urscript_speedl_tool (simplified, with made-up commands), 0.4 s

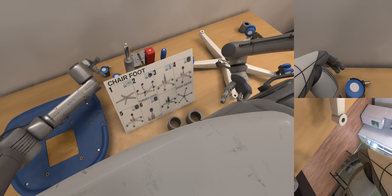R 368 575 267, -49 35 -80, 83 46 -30, 80, tips 11 3 134, 26 99 135, 7 99 135, -11 44 71. L -283 661 541, 35 87 36, 72 -1 -69, 90, tips 10 2 134, 25 -104 136, 7 -103 135, -11 -43 72. Base. Camera 731, 0 88 47, 100 0 0

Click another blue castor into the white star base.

right: speedl(in_tool([-0.002, -0.001, 0.000, 0.00, 0.00, 0.00]), a=5)
right: rq_move(59)
right: set_thumb([0.000, 0.000, 0.000])
right: set_index([0.000, 0.000, 0.000])
right: set_middle([0.000, 0.000, 0.000])
right: set_ring([0.000, 0.000, 0.000])
left: speedl(in_tool([0.000, 0.001, 0.087, 0.00, 0.00, 0.00]), a=5)
left: rq_move(111)
left: set_thumb([0.005, -0.036, 0.000])
left: set_index([0.000, 0.034, 0.000])
left: set_middle([0.000, 0.037, 0.000])
left: set_ring([0.000, 0.000, 0.000])
set_base([0.000, 0.000, 0.000])
